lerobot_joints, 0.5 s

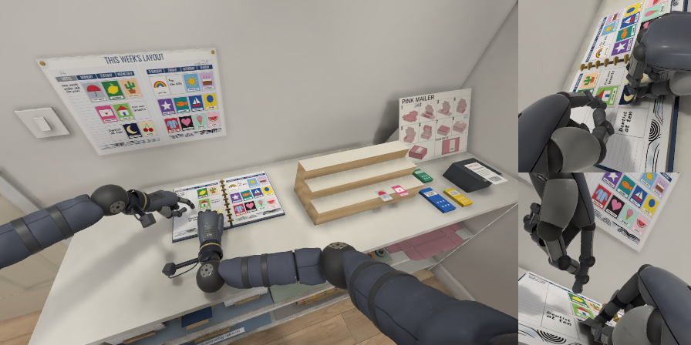R joints 44 3 -93 81 137 79 -71, 564 105 32, 75 13 -65, 66 -8 75, 0, tips 15 41 124, 17 52 125, 7 45 62, -10 43 56, -22 42 51. L joints 67 54 -85 98 72 -39 3, 564 199 49, 3 -2 -100, -74 67 -3, 0, tips 33 -78 94, 29 -110 121, 6 -41 64, -10 -37 59, -22 -38 54. Torso joints 668. Base. Head -9 42. Camera 133 -13 606, 73 -11 -67, -15 -99 0
{"right_j1.pos": 44.1, "right_j2.pos": 3.4, "right_j3.pos": -92.7, "right_j4.pos": 80.9, "right_j5.pos": 136.6, "right_j6.pos": 79.4, "right_j7.pos": -71.4, "right_grip.pos": 0, "right_thumb_x.pos": 15.1, "right_thumb_y.pos": 41.1, "right_thumb_z.pos": 123.9, "right_index_x.pos": 16.6, "right_index_y.pos": 51.6, "right_index_z.pos": 125.5, "right_middle_x.pos": 6.7, "right_middle_y.pos": 45.1, "right_middle_z.pos": 62.5, "right_ring_x.pos": -10.0, "right_ring_y.pos": 43.0, "right_ring_z.pos": 55.5, "right_little_x.pos": -21.9, "right_little_y.pos": 41.7, "right_little_z.pos": 51.0, "left_j1.pos": 67.3, "left_j2.pos": 54.5, "left_j3.pos": -85.4, "left_j4.pos": 98.0, "left_j5.pos": 72.5, "left_j6.pos": -39.3, "left_j7.pos": 3.4, "left_grip.pos": 0, "left_thumb_x.pos": 32.7, "left_thumb_y.pos": -77.9, "left_thumb_z.pos": 94.4, "left_index_x.pos": 29.2, "left_index_y.pos": -109.7, "left_index_z.pos": 121.0, "left_middle_x.pos": 5.7, "left_middle_y.pos": -40.6, "left_middle_z.pos": 64.0, "left_ring_x.pos": -9.7, "left_ring_y.pos": -37.3, "left_ring_z.pos": 58.7, "left_little_x.pos": -22.2, "left_little_y.pos": -38.0, "left_little_z.pos": 54.2, "t1.pos": 667.7, "forward.pos": 0.0, "left.pos": 0.0, "turn_left.pos": 0.0, "pan.pos": -8.9, "tilt.pos": 42.1}

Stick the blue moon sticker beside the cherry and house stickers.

{"right_j1.pos": 44.1, "right_j2.pos": 3.5, "right_j3.pos": -92.6, "right_j4.pos": 81.1, "right_j5.pos": 136.7, "right_j6.pos": 79.5, "right_j7.pos": -71.6, "right_grip.pos": 0, "right_thumb_x.pos": 16.9, "right_thumb_y.pos": 51.8, "right_thumb_z.pos": 120.0, "right_index_x.pos": 18.3, "right_index_y.pos": 41.5, "right_index_z.pos": 121.8, "right_middle_x.pos": 6.8, "right_middle_y.pos": 45.2, "right_middle_z.pos": 62.5, "right_ring_x.pos": -10.1, "right_ring_y.pos": 43.3, "right_ring_z.pos": 55.3, "right_little_x.pos": -21.5, "right_little_y.pos": 41.7, "right_little_z.pos": 51.0, "left_j1.pos": 66.5, "left_j2.pos": 50.3, "left_j3.pos": -87.4, "left_j4.pos": 98.5, "left_j5.pos": 64.9, "left_j6.pos": -38.6, "left_j7.pos": 11.7, "left_grip.pos": 0, "left_thumb_x.pos": 32.5, "left_thumb_y.pos": -77.7, "left_thumb_z.pos": 94.7, "left_index_x.pos": 29.3, "left_index_y.pos": -109.7, "left_index_z.pos": 121.3, "left_middle_x.pos": 5.7, "left_middle_y.pos": -40.6, "left_middle_z.pos": 63.9, "left_ring_x.pos": -9.7, "left_ring_y.pos": -37.3, "left_ring_z.pos": 58.6, "left_little_x.pos": -21.9, "left_little_y.pos": -37.5, "left_little_z.pos": 54.8, "t1.pos": 666.5, "forward.pos": 0.0, "left.pos": 0.0, "turn_left.pos": 0.0, "pan.pos": -8.9, "tilt.pos": 42.1}
